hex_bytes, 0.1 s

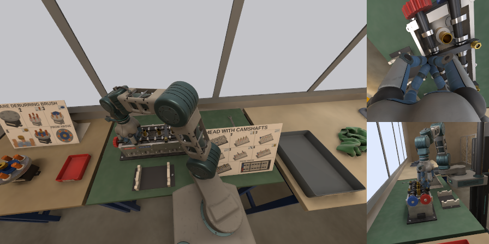R -268 563 369, 0 100 0, 88 0 48, 12, tips 0 -16 157, 15 0 157, 0 15 158, -5 0 151. Base. Head -6 49. Camera 744, 0 75 66, 100 0 0

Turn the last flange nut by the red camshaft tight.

80080080080B806AC5FFF8007DA80D82680080D8008368167DE80080C800800800800800
